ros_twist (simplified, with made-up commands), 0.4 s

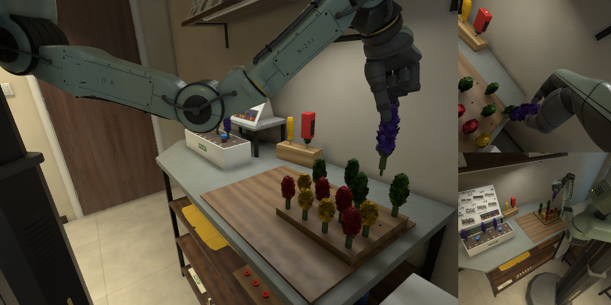R 224 -762 320, -11 -19 -98, 85 -53 1, 15, tips 20 31 148, 21 79 150, 8 52 77, -13 50 69. Base. Camera -368 -574 446, 89 27 -35, 26 -96 -8

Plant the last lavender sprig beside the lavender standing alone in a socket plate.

twist: {linear: {x: 0.155, y: 0.163, z: 0.134}, angular: {x: -0.07, y: -0.02, z: 0.05}}
gripper: {position: 0.000}
thumb: {thumb_x: 0.000, thumb_y: 0.000, thumb_z: 0.000}
index: {index_x: 0.000, index_y: 0.000, index_z: 0.000}
middle: {middle_x: 0.000, middle_y: 0.002, middle_z: -0.002}
ring: {ring_x: 0.000, ring_y: 0.000, ring_z: 0.000}
cmd_vel: {linear: {x: 0.000, y: 0.000}, angular: {z: 0.000}}
